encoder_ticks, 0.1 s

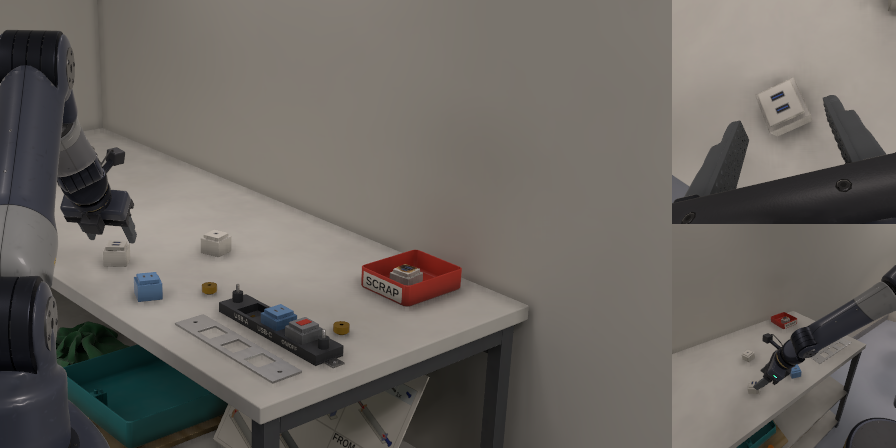R joints -57 51 74 -28 16 36, 445 546 67, 46 47 -75, 72 -70 0, 64. Torso joints 465. Base. Camera -328 -1209 772, 55 76 -34, 82 -58 3
1396,2627,2889,1734,2235,2453,64,465,0,0,2048

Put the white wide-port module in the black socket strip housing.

1399,2631,2884,1768,2236,2411,64,465,0,0,2048
